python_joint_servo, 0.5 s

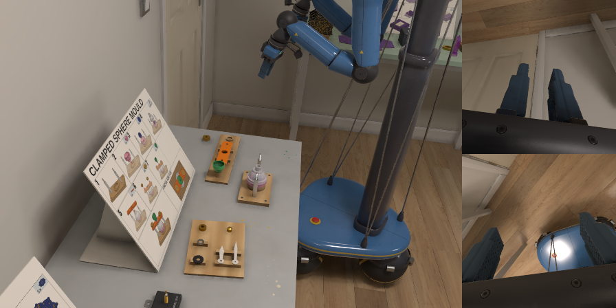R joints -24 1 124 0 -107 -143, 442 -54 973, 28 13 -95, -20 -96 -19, 94. L joints 6 -18 134 0 -99 -1, 369 245 933, 30 3 -96, -9 100 0, 26. Torso joints 732. Base. Camera -434 1717 1623, 45 -71 -54, -82 -56 6
right.servo_j([-0.418, 0.025, 2.156, 0.002, -1.868, -2.496])
right.gripper.move(0.094)
left.servo_j([0.107, -0.316, 2.343, 0.006, -1.726, -0.015])
left.gripper.move(0.026)
torso.move(0.732)
base.move(0.000, 0.000, 0.000)

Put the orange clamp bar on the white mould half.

right.servo_j([-0.422, 0.022, 2.162, 0.000, -1.869, -2.494])
left.servo_j([0.110, -0.320, 2.347, 0.008, -1.724, -0.018])
base.move(0.056, -0.001, 0.015)
